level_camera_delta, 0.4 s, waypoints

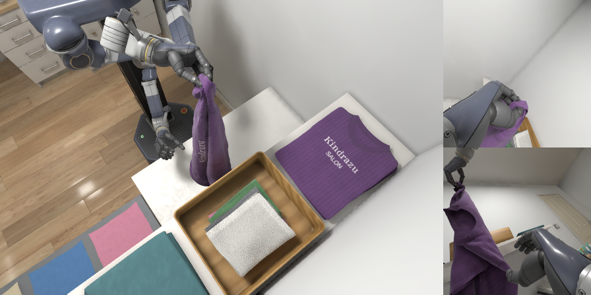R -187 1026 402, 78 -14 -61, -53 -66 -53, 49, tips 15 15 124, 21 79 126, 4 79 125, -13 79 122, -27 81 109. L -47 524 367, 50 21 -84, -86 1 -51, 0, tips 18 -47 121, 21 -60 126, 4 -55 125, -12 -51 122, -28 -53 109. Base. Camera 1286, 0 93 37, 100 0 0

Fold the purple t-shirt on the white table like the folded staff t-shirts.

R500500500500500500501t500501500i500500500m500500500r500499500l500500500 L495500508500500500501t503471482i498526488m501509495r500500500l500500500 B500500500
